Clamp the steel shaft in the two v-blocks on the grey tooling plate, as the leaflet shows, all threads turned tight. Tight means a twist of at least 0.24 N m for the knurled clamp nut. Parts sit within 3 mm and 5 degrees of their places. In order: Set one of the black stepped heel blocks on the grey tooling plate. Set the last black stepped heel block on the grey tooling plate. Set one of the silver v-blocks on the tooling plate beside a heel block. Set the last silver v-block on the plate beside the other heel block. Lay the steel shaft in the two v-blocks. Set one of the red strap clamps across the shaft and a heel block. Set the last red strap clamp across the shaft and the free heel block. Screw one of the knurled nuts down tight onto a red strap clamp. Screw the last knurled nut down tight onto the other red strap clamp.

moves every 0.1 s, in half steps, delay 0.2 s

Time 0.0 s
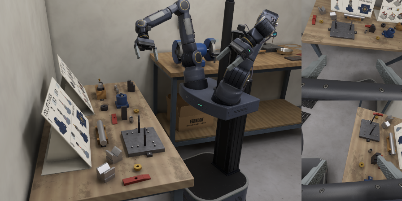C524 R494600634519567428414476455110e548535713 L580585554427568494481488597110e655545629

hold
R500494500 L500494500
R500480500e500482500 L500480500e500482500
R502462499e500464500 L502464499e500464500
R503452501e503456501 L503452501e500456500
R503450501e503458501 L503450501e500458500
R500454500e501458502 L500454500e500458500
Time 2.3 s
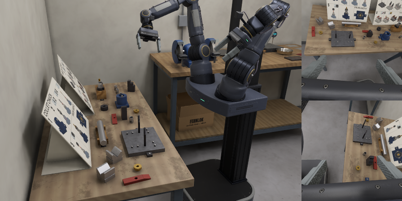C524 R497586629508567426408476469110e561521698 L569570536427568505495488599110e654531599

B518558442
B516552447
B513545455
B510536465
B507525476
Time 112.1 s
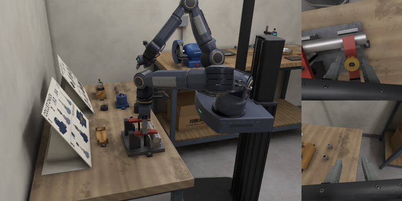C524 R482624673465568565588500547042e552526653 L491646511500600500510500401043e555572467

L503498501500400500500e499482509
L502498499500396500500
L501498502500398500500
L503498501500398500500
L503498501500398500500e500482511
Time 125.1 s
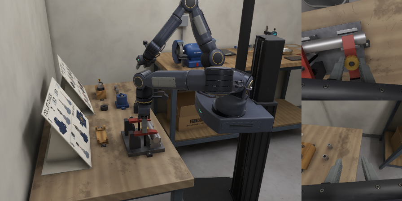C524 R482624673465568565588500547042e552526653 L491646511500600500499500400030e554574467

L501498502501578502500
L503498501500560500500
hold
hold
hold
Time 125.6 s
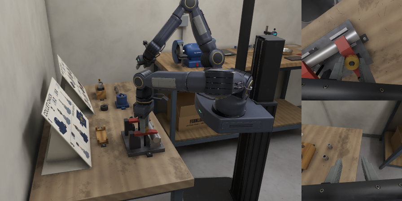C524 R482624673465568565588500547042e552526653 L491646511500600500462500407030e554575467

L503500501500502500525
hold
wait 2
L502498499
hold
R508498510498502501500 L503484501
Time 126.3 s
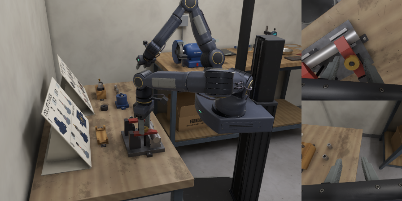C524 R482624673465568565588500547042e552526653 L491647511500600500461500408055e554576467

R518498527498508501500 L503460501
R530500549500514500500 L500448511498494501500e499478509
R540500564500520500500 L499452526500480500500e488480515
R544498575500522500500 L497468537500470500500e481484518
R549498582500524500500 L495486544500466500500
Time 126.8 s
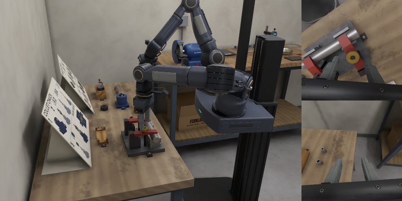C524 R488624683472568567592500538042e555525656 L490637513500600500467500405055e554571468

R549498578500524500500 L496500546500464500500
R548498574500524500500 L494504547500462500500
R542498563500520500500 L496508546500462500500
R530498549500516500500 L494508549500462500500
R519498529 L496508548500462500500
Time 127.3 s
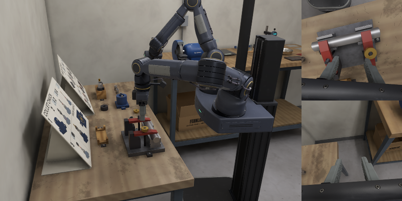C524 R500624703487568572598500518042e560525661 L488637526500600500502500400055e547569474

R509498512500504500500 L494508547500462500500
L496508546500464500500
L496508546501464502500
L496508546501462502500
L496508546500462500500
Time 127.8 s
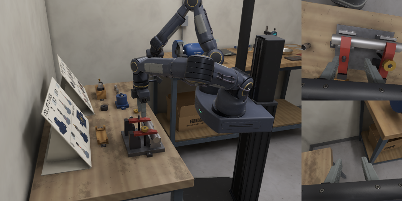C524 R502624707490569572599500513042e560525662 L487640539500600500537500407055e539568482

L494508549500462500500
L496508546500462500500e472506529
L495508544501462502500e472510529
L495508544501464502500
L494508547500464500500
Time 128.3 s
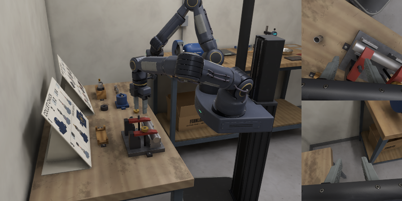C524 R502624707490569572599500514042e560525662 L485642551500600499568499426055e531569490

L496508546500462500500
L496508548501462502500
L496508548501462502500
L495508544502464499500
L494508547502462499500
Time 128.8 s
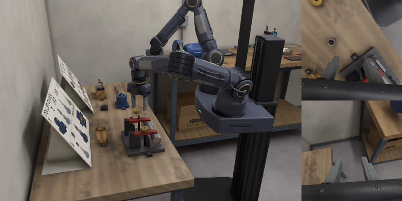C524 R502624707490569572599500514042e560525662 L483645563500600499587500451055e525569499

L494506547501462502500
L496508546501462502500
L496508546500462500500
L496508546500462500500
L495508544500464500500
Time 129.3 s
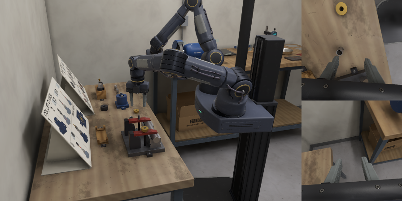C524 R502624707490569572599500514042e560525662 L481647576500600500599500486055e520570509

L494508547500462500500
L496508546501462502500
L496508546501462502500
L496508546500462500500
L493508545500464500500
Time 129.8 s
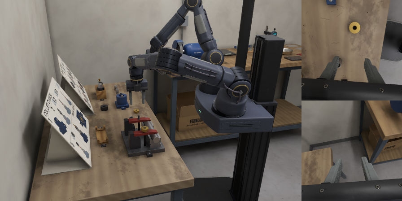C524 R502624707490569572599500514042e560525662 L479650589500600500598500522055e516571521

L496508546501464502500
L495508544501464502500
L497506537500468500500
L498504529500474500500
L500502517501484502500
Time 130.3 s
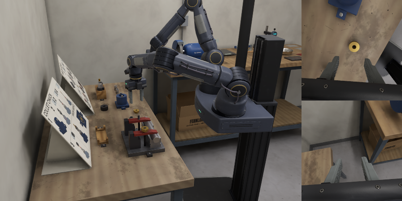C524 R502624707490569572599500514042e560525662 L477652602501600500584500554055e514573534

hold
hold
L502498499
hold
hold
L501498497
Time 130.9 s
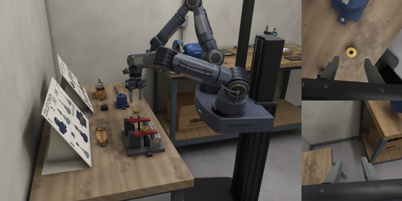C524 R502624707490569572599500514042e560525662 L477653605500600500579500562055e513574539

R503496497 L501498496
hold
R503498497
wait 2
L503520497
L503544497
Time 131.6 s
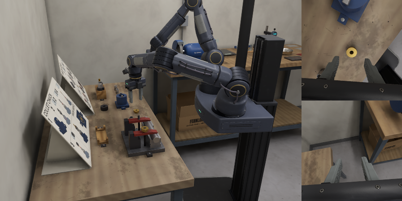C524 R502624707490569572599500514042e560525662 L477653605500600500579500562055e513574539

L502558495
L502560495
L503552497
L504538499
L502520499
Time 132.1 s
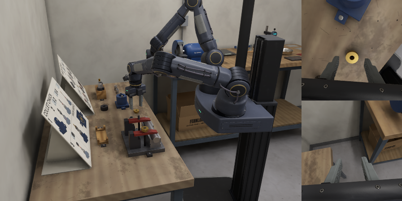C524 R502624707490569572599500514042e560525662 L477666605500600500579500562055e511581539

hold
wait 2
L503498497500500500460
L503498497500500500460
L502498499502500499460
hold
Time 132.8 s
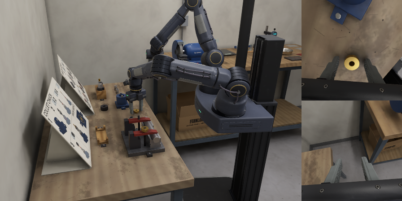C524 R502624707490569572599500514042e560525662 L477670605500600500579500562055e511583540

L502500499500500500460
L501500497500500500464
hold
hold
L502488493500498500500
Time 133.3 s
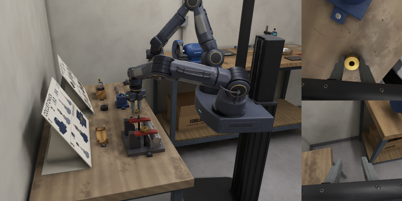C524 R502624707490569572599500514042e560525662 L477670605501600501579499562030e511583539

L503468486500496500500
L505450468500492500500
L509442442500486500500
L510444422500478500500e518460426
L512448410500476500500
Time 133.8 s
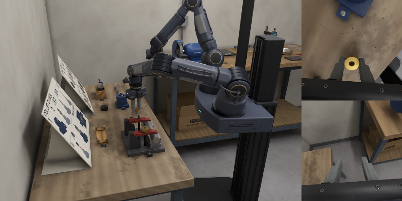C524 R502624707490569572599500514042e560525662 L477664601501600500577499564030e512579536

L511454407500476500500
L511456407500474500500
L512456404499474498500
L512456404499474498500
L512456404500474500500
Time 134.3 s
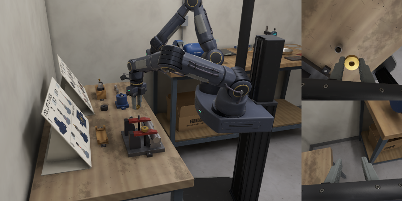C524 R502624707490569572599500513042e560525662 L480651578500600501561500580030e519567515

L512458404500474500500
L511460407499474498500
L510466409499476498500
L509482424498480501500
L508502446498486501500
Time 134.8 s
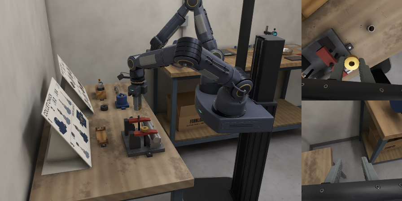C524 R502624707490569572599500513042e560525662 L482640552500600501539499592030e533556498

L505512468500492500500
L502508489500496500500
L502500499
hold
hold
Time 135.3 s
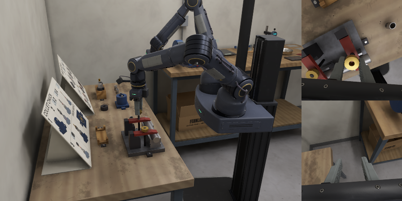C524 R502624706490569572599500514042e560525662 L483639539500600501528499596030e540554492

hold
L503508501
L503518501
L503520501
L502516499
R502498499 L502514499
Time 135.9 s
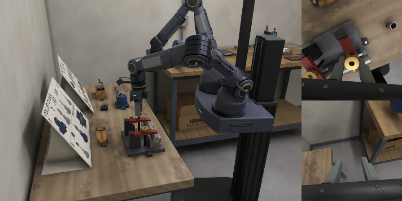C524 R502624706490569572599500514042e560525662 L483641540500600500528500596030e539554492

L502514499
hold
hold
L502504499500544500500
L502504499500586500500
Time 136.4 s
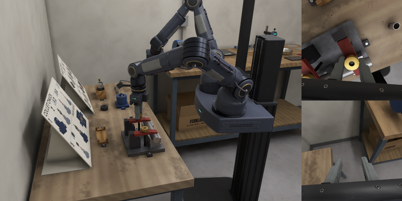C524 R502624706490569572599500514042e560525662 L483645540500600500528500596030e538556492

L502504499500602500500e493530481
L502504499500604500500
L502504499500604500500
L502504499500602500500
L502504499500606500500
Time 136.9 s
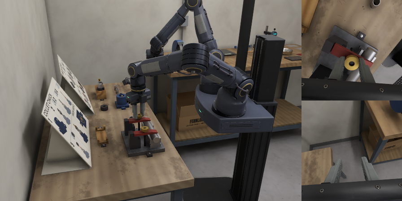C524 R502624706490569572599500514042e560525662 L483645540500600500583500555030e537561488

L502504499500604500500
L502504499500602500500e495532485
L502504499500604500500
L502504499500604500500
L502504499500606500500
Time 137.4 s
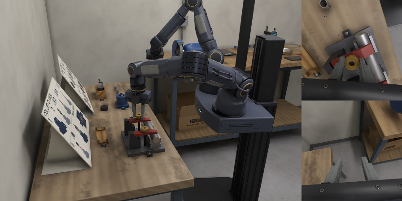C524 R502624706490569572599500514042e560525662 L483645540500600500593500463030e536567485

L502504499500604500500
L502504499500602500500
L503504501500604500500
L503504501500604500500e495530491
L502504499500604500500
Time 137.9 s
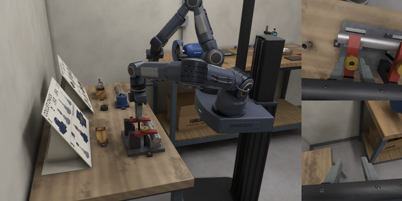C524 R502624706490569572599500514042e560525662 L483645540500600500522500402030e535572483

L502504499500598500500
L502504499500560500500
L502504499500522500500
hold
hold
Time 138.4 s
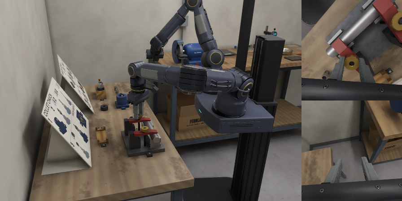C524 R502624706490569572599500514042e560525662 L483645540500600500442500418030e534577481

L502504499500500500513
hold
hold
hold
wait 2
L504498501500492500500
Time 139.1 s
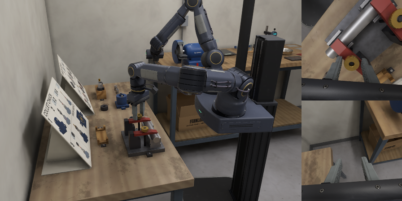C524 R502624706490569572599500514042e560525662 L483646540500600500441500419043e534577481

L503498501500456500500
L502498499500416500500
L502498499500396500500e500486506
L503498501500394500500
L500498500500396500500
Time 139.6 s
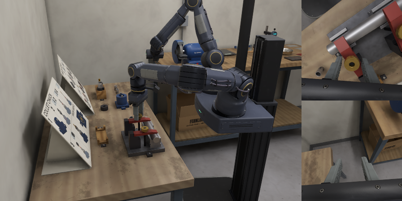C524 R502624706490569572599500514042e560525662 L483646540500600500470500405043e535575482

L502498499500396500500
L502498499500394500500
L503498501501394502500e502484506
L503498501501394502500
L502500499500396500500
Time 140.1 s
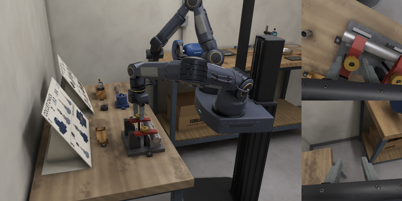C524 R502624706490569572599500514042e560525662 L483646540501600500563499423043e535570484

L502498499500396500500
L502498499500394500500
L502498499500394500500
L503498501500396500500
L503498501501394502500e504482511
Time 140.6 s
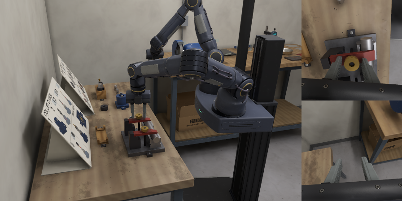C524 R502624706490569572599500513042e560525662 L483646540500600500598500521043e536563488

L502498499501396502500
L502498499500394500500
L502498499500396500500
L502498499500394500500
L502498499500394500500
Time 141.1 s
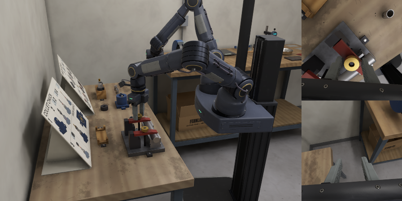C524 R502624706490569572599500514042e560525662 L483646540500600500535500594043e538557492

L502498499500394500500
L502498499500396500500
L502498499500396500500e500486517
L503498501500396500500
L502498499500398500500
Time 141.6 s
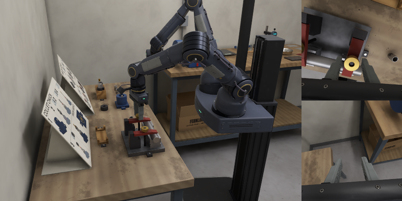C524 R502624706490569572599500514042e560525662 L483646540500600500448500586043e538551496

L503498501500394500500
L502498499500394500500
L502498499500394500500
L502498499500392500500
L502498499500402500500
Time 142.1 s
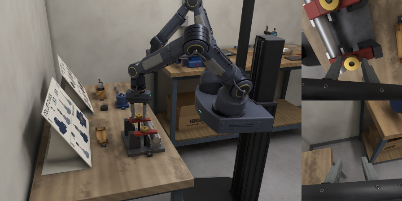C524 R502624706490569572599500514042e560525662 L483645540500600500400500505043e539546502

L502498499500438500500
hold
hold
L502500499500500500500
hold
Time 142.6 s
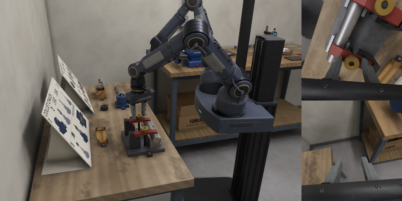C524 R502624706490569572599500514042e560525662 L483645540500600500420500441043e540543507

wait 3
L502498499500500500460
L502498499500500500460
L503498501500500500460
hold
L502500499500500500462
hold
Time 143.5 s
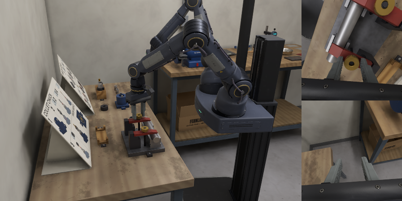C524 R502624706490569572599500514042e560525662 L483645540500600500420500441031e540543507

L502500499500524500500
L502500499500566500500
L502500499500594500500
L502500499500602500500
L502500499500604500500e495524470
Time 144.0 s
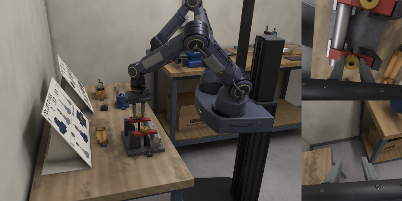C524 R502624706490569572599500514042e560525662 L483645540500600500405500470030e539544505

L502500499500606500500
L502500499500602500500
L502500499500604500500
L502500499500604500500
L500500500500604500500
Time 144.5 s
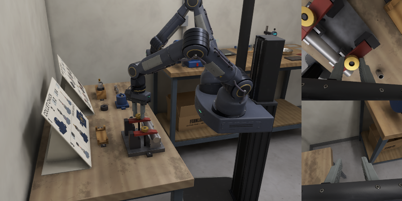C524 R502624706490569572599500514042e560525662 L483645540500600500428500569030e539550497

L500500500500602500500
L500500500500606500500
L500500500500604500500
L500500500500604500500
L500500500501604502500
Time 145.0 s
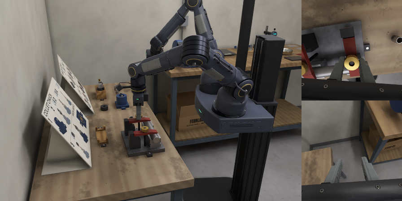C524 R502624706490569572599500514042e560525662 L483645540500600500509500600030e538555493

L500500500503602501500e494530479
L501500502500606500500
L501500502500606500500
L501500502502602499500
L501500502502606499500
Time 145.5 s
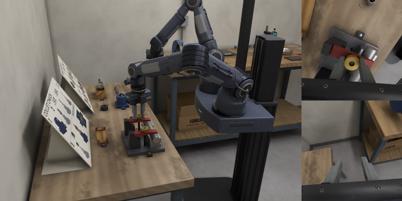C524 R502624706490569572599500513042e560525662 L483645540500600500592500540030e536562488

L501500502500606500500
L503500501500604500500e495530487
L503500501500604500500
L503500501502604499500
L503500501502604499500
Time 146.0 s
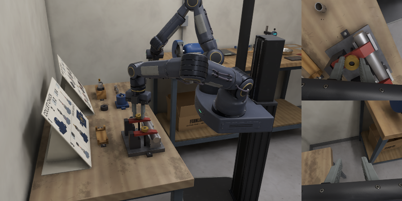C524 R502624706490569572599500514042e560525662 L483646540500600500588500453030e536568485

L503500501500604500500
L503500501500606500500
L503500501500602500500
L503500501500602500500e495524493
L503500501500606500500
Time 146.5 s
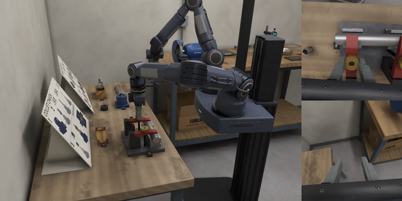C524 R502624706490569572599500514042e560525662 L483646540500600500501500400030e535574482

L502500499500580500500
L502500499500540500500
hold
hold
L502500499500500500513
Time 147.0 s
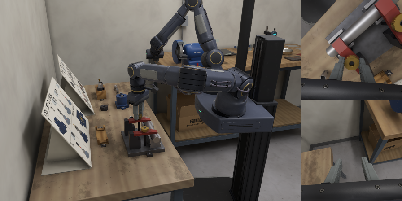C524 R502624706490569572599500514042e560525662 L483646540500600500447500415030e534577482

hold
hold
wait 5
L503498501500494500500
L503498501500456500500
L502498499500416500500e501488504
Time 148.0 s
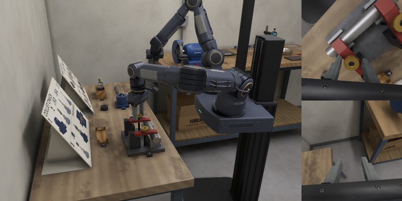C524 R502624706490569572599500514042e560525662 L483646540500600500447500415043e534577482

L502498499500398500500
L503498501500398500500
L503498501500396500500e502484506
L502498499500394500500
L502498499500396500500
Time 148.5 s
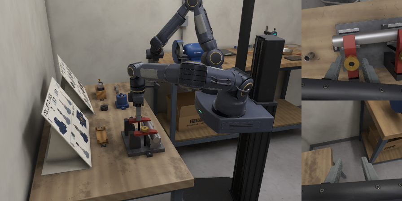C524 R502624706490569572599500514042e560525662 L483646540501600500515500401043e535573483

L503498501500396500500
L503498501498396501500e501484508
L502500499498396501500
L502498499501394502500
L502498499501396502500
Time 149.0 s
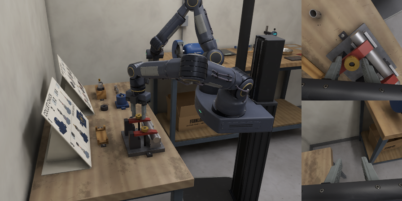C524 R502624706490569572599500514042e560525662 L483646540501600500591499458043e535568485

L502498499500398500500
L502498499500396500500
L502498499500396500500
L503498501500394500500e502484512
L501498502500396500500
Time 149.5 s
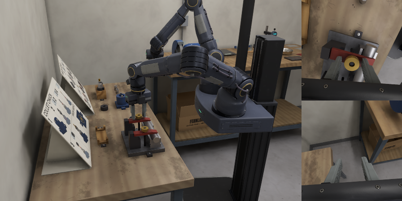C524 R502624706490569572599500514042e560525662 L483646540500600500585500552043e537561488

L502500499500396500500
L502498499500398500500
L502498499498394501500
L502498499498396501500
L504500499500398500500
